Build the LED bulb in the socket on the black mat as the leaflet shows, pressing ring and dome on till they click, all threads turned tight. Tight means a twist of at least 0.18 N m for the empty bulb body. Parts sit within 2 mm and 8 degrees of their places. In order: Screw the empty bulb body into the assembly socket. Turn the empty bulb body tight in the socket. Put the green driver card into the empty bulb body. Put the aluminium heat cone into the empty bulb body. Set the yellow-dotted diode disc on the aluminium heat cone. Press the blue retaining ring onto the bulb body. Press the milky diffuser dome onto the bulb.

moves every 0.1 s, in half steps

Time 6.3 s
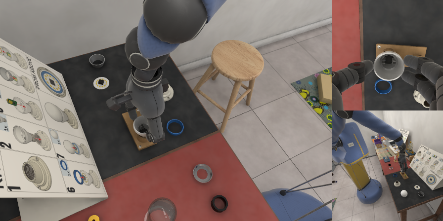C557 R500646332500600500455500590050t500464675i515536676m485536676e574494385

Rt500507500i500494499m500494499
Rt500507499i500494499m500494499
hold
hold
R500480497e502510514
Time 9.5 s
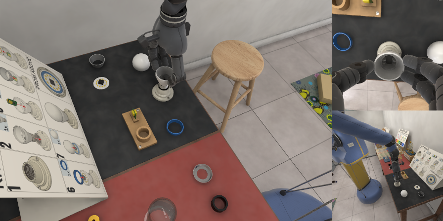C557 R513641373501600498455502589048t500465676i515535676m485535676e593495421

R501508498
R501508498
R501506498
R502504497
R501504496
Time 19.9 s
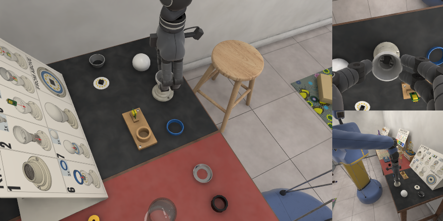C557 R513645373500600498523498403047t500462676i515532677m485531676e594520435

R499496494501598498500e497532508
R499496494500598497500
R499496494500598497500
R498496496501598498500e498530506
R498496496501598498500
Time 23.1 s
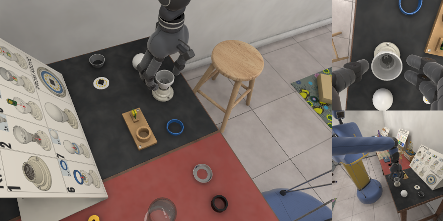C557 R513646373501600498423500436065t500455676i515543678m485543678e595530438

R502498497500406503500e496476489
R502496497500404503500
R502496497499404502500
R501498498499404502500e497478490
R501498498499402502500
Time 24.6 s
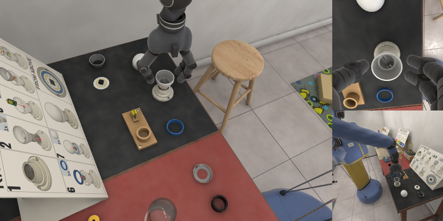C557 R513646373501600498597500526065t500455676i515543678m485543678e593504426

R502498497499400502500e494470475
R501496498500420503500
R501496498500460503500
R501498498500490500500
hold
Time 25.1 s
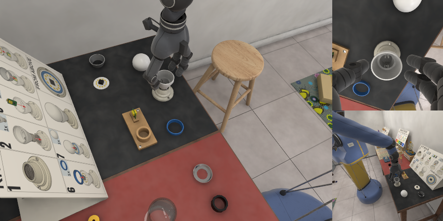C557 R514646373501600498568500574065t500455676i515543678m485543678e592499422

R500496497500500500500
hold
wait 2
Rt500507500i500494500m500494500
Rt500504502i500496501m500496501
Rt500512499i500491499m500491499
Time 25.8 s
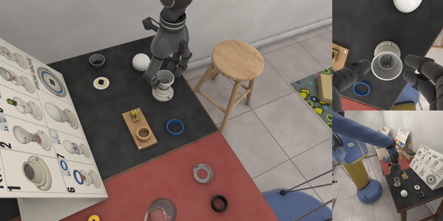C557 R513646373501600498568501574059t500459676i515540678m485540678e592499422

Rt500513497i500491498m500491498
Rt500514496i500491498m500491498
Rt500514496i500491498m500491498
Rt500514496m500491498
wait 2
R503496500500542500500m500493498
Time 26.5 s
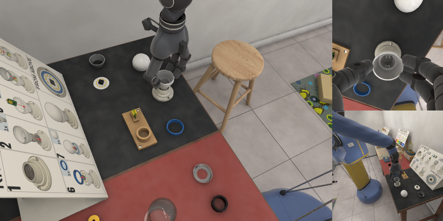C557 R513646373501600498568501574047t500463676i515534677m485532677e592499422

R503496500501584498500
R503498500501600498500e501540524
R501498498501602498500
R502496497501602498500
R502496497501602498500e500538520
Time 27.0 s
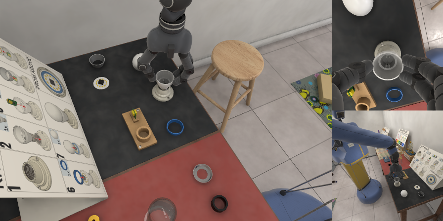C557 R513646373500600498600499495047t500463676i515533677m485532677e593508429

R502498497501602498500
R502496497500602497500
R502496497500600497500e499536514
R502498497502600497500
R502496497502602497500
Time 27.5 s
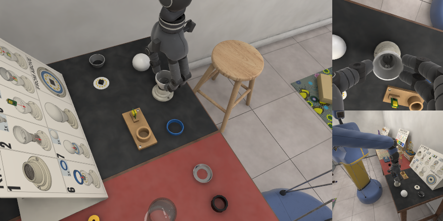C557 R513646373500600498555498416047t500464676i515534677m485532677e594517433

R502496497500602497500e500536513
R502498497500600497500
R502496497501600498500
R501496496501602498500e498534509
R501498496500596497500
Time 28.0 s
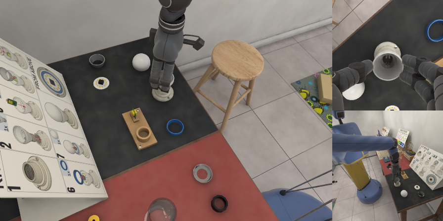C557 R513646374500600499464499407047t500464676i515534677m485532677e594525437

R501496496500572497500e498502499
R501496496500544500500e497478490
R501496496500532500500
R501496496500530500500
R501496496500530500500
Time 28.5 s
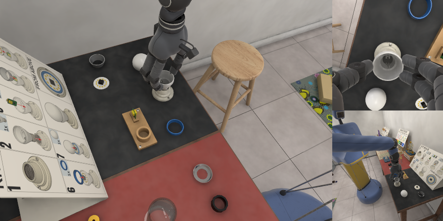C557 R513646374501600498426499433047t500464676i515534677m485532676e594525437

R501496496500528500500
R501496496500528500500e497504498
R501496496501530498500e495488491
R499496494501530498500e494480488
R500496497500530500500
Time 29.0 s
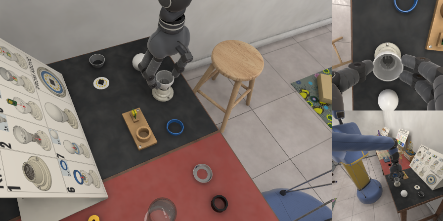C557 R513646373501600499411500454046t500464676i515532677m485532676e594523435

R500496497500522500500
R498496499500516500500
R498496499500512500500
R500496497500512500500
R500496497500512500500
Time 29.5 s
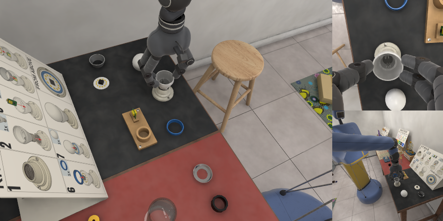C557 R513646374501600498405500468046t500464676i515533677m485532676e594524436

R500498497500510500500
R500498497500510500500e498500499
R500496497500512500500e498500499
R500496497502512501500
R500498497502512501500
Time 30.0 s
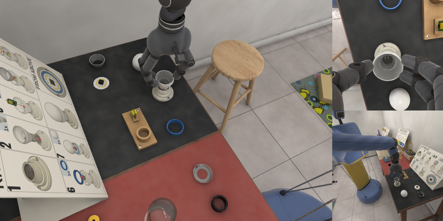C557 R513646373501600498403500476046t500464676i515532677m485532676e594524436

R500498497500512500500
R498496499500512500500
R498496499500512500500
R500498497500512500500
R501498498500498500500
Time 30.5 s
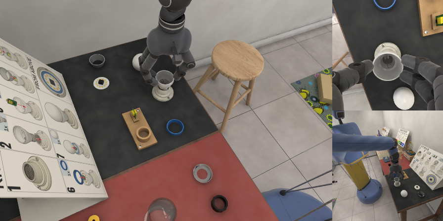C557 R513646373501600498401501485046t500464676i515532677m485533676e594525436

hold
hold
hold
hold
Rt500495500i500506500m500506500
Rt500491500i500507500
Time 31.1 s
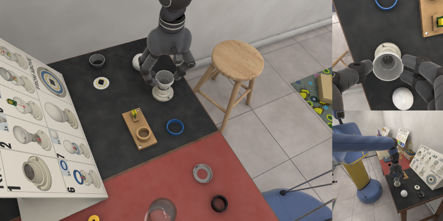C557 R513646374501600498402500482051t500462676i515535677m485535676e594525437

Rt500491500i500507500m500507500
Ri500507500m500507500
Rt500499501i500505501m500505501
Rt500501501i500503501
Rm500501501
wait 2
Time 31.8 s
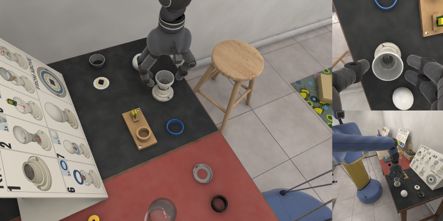C557 R513646374501600498402501482065t500456677i515543678m485543678e594525437

R501474496t500502491i500495487m500495487
R496454492t500507486i500491483m500491483
R478458470504498501500t500508484i500492485m500492485e477458461
R456480443506496502500t500508489i500491493m500491493e448450424
R439496422507492501500t500505495i500490498m500490498e432474408
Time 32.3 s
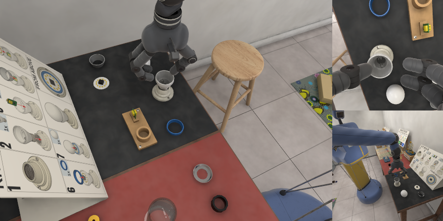C557 R510640370500600499402500481046t500464662i515533661m485533661e590516428

R433506420509492502500t500503499i500489500m500493500e429504409
R442512429508492503500t500504500i500495500m500495500e437510415
R451514439508492503500t500505500i500496500m500496500
R465516454508492503500t500507500
R476520466506494505500t500502500m500500499
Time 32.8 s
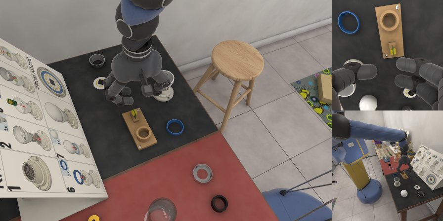C557 R493643351499600507404501474027t500473658i515522660m485522660e574517407

R489512481t500502499i500499499m500500499
R498504493502498501500t500499500i500499500m500499500
Rt500501499i500499499m500498500
Rt500503501i500500501m500499501
R502500497t500502500i500499500
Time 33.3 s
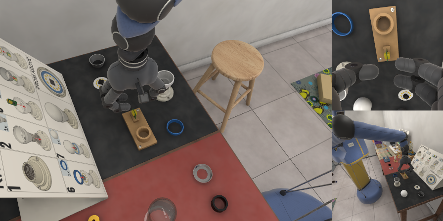C557 R492645349498600509404500472024t500475658i515521660m485521660e572518404

R503512500i500500501
R503526502499498502500t500501500i500501500
R503534502i500501500
R502532501
R500526497e490516490
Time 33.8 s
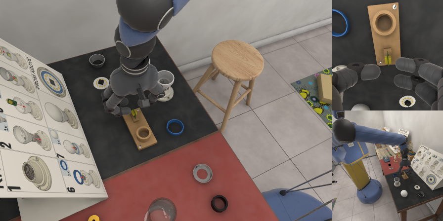C557 R492651349497600508404500471022t500477658i515521660m485522660e572523405

R501518496502500501500e493512492
R502506497
hold
R501496498
hold
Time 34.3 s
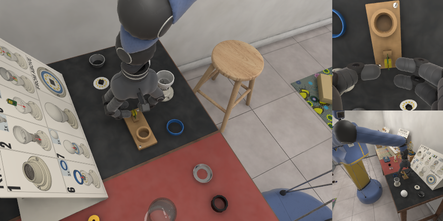C557 R492655349497600509404499471022t500477658i515521660m485522660e571524405

Rt500504500i500496500m500496500
R500498497t500505500i500495500m500495500
Ri500495500m500495500
Rt500503501i500495500m500495500
R501498498t500503501i500495500m500495500
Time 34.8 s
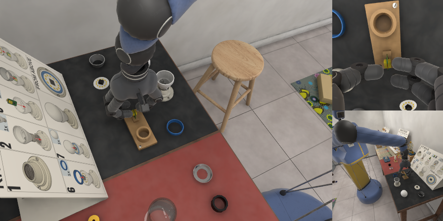C557 R492655349497600509404499471010t500482659i515515660m485515660e571524405

Rt500503500i500495500m500495500
Rt500504500i500495500m500495500
Rt500504500i500495500m500495500
Rt500500499i500499500m500499500
Rt500501498i500498498m500500499
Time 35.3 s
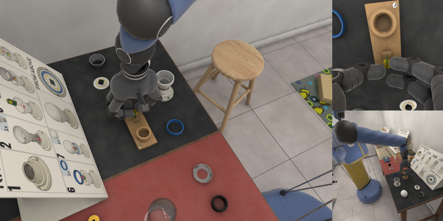C557 R492655349497600509404499471003t500485659i515512661m485509660e571524405

hold
Rt500503499i500497498m500498499
hold
hold
R501480498
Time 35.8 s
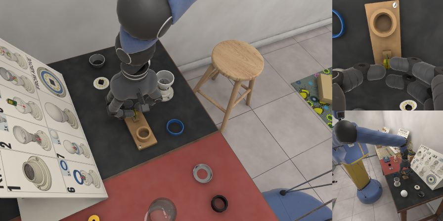C557 R492655349497600509404499471002t500485659i515512661m485508659e571524405

R503462500
R508444506
R518436516e519460515
R530432534
R543436549
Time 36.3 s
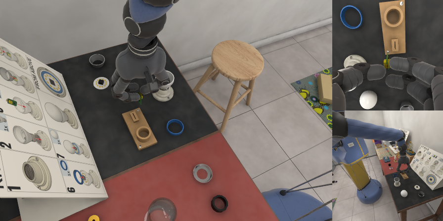C557 R496640355496600509404499471002t500485659i515512661m485508659e577515410

R552448564500502497500
R556462567e553476562
R558484569e551486561
R555504563e545504559
R538528543e525520540
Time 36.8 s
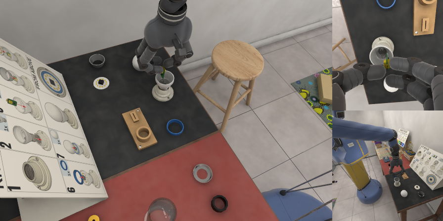C557 R511635373497600508404499472002t500485659i515512661m485508659e592509427

R521544522e504530518
R508544506e494532508
R503532500e490524500
R502516497
R502502497500500500500
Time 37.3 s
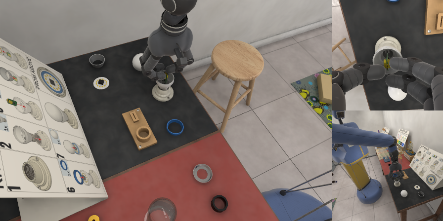C557 R513644375498600508404500472002t500485659i515512661m485508659e592514430

R501498498
hold
hold
R500500497
R498502499
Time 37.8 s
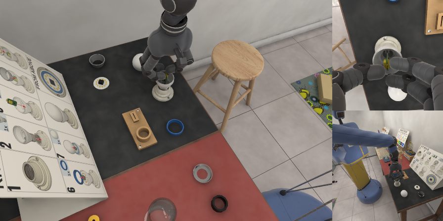C557 R512645375498600508404500472002t500485659i515512661m485508659e592515430

R500502500
R501502498500498500500
R502504497
R502504497
R501504498
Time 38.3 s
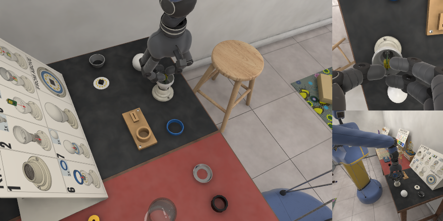C557 R512646375498600508404500471002t500485659i515512661m485508659e591516430

R500502497
R500502497
R502502497
R502502497
hold
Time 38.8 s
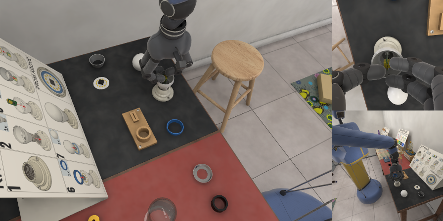C557 R512647375498600508404500471002t500485659i515512661m485508659e591516430

hold
Rt500501499i500498499
Rt500499500i500499500
Rt500498500i500502500m500502500
R501498498t500497500i500504500m500503500
Rt500496500i500505500m500505500
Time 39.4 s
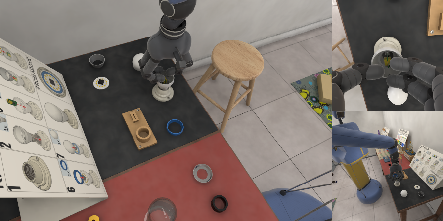C557 R512647375498600508404500471006t500483659i515513660m485510659e591517430

Rt500493500i500509501m500510501
Rt500484501i500519500m500518501
Rt500476502i500525501m500522502
Rt500476503i500527501
Rt500480503i500522501
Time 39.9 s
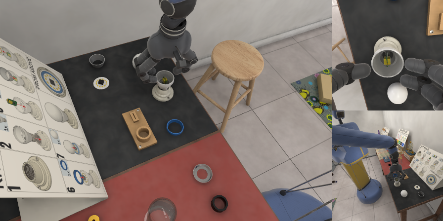C557 R512647375498600508404500471057t500458661i515540660m485533661e591516430

Rt500494501i500506501
Rt500506499i500494501
R502494497t500510499i500491501
R502492497
R500490497t500504499i500497500
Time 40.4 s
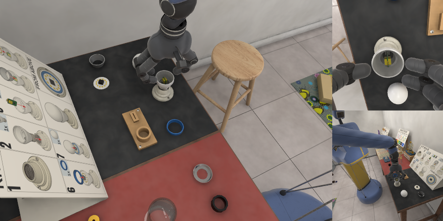C557 R512647375498600508404500471051t500462660i515537661m485535661e591516430

R500486497
R501484498
R501482498
R501484498
hold
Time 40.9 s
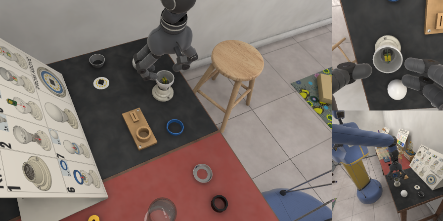C557 R512643375498600508404500471050t500463660i515536661m485535661e592515430

hold
R501498496
hold
hold
R489486504
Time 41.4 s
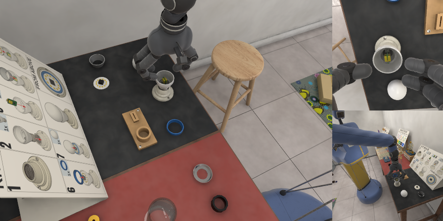C557 R512643375498600508404500471050t500463660i515536661m485535661e592514430

R473478512
R451484520498500499500e485502483
R429498528497500500500e476510476
R413506536497500500500e468520470
R407508541497500500500e460530463
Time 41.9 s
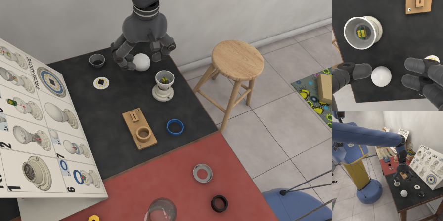C557 R495642383499600506404501471050t500463660i515536661m485535661e587515425

R404510541497500500500e455536457
R405512540497500500500e453538450
R407512541497500500500e449544442
R411514539499500502500e448548436
R420516534498500503500e451548436
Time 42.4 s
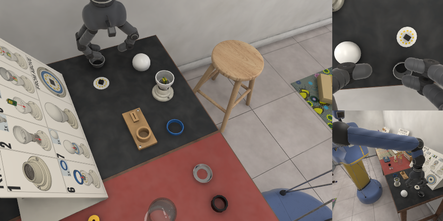C557 R472646394501600502404501471050t500463660i515536661m485535661e575525411

R433518526
R450516522500500503500
R466516514
R484510508500500503500
hold
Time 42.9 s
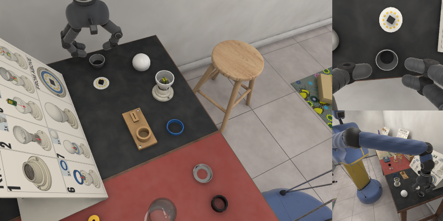C557 R459651399500600500404500471050t500463660i515536661m485535661e567534399

hold
hold
hold
R502516497501502498500
R506534499
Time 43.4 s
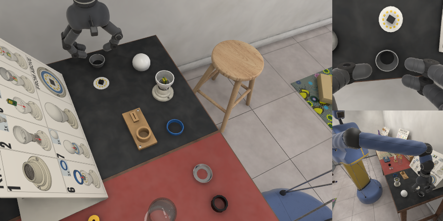C557 R459652399500600501404500471050t500463660i515536661m485535661e567534399

R506542499
R503538500
R502532497
R502520497500500500500
R501510498
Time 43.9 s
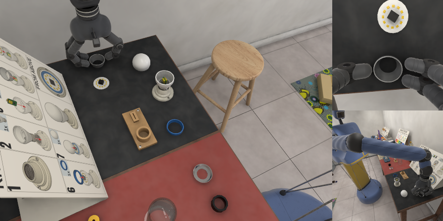C557 R460662400501600500404501472050t500463660i515536661m485535661e566541399

hold
hold
R504496498
hold
Rt500504499i500495499m500496499
